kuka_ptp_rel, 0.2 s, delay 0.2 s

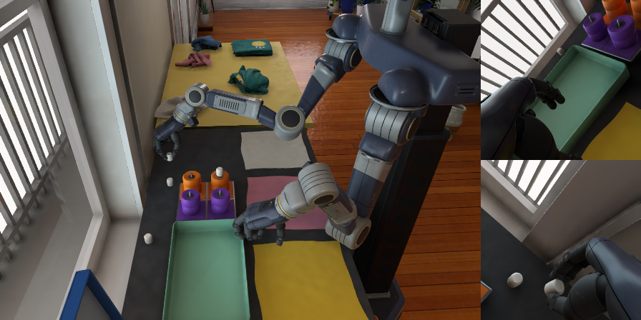R joints -38 61 61 64 -35 -65 -26, 667 -96 95, 0 0 -100, 99 15 0, 13, tips 15 29 124, 25 58 126, 6 57 125, -10 42 56, -22 42 51. L joints 42 25 -2 116 37 -115 -37, 398 339 153, 0 0 -100, -94 35 0, 75, tips 14 -2 124, 24 -91 126, 6 -92 125, -10 -40 66, -21 -39 60. Torso joints 555. Base. Camera 484 958 848, -5 -80 -60, -100 6 0

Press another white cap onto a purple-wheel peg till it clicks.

R: PTP_REL {A1 -4.26, A2 0.49, A3 0.49, A4 4.40, A5 -1.16, A6 -2.52, A7 -0.38}
R: GRIP(0.0)
L: PTP_REL {A1 -0.01, A2 0.06, A3 0.01, A4 0.04, A5 0.03, A6 -0.07, A7 0.06}
L: GRIP(74.1)
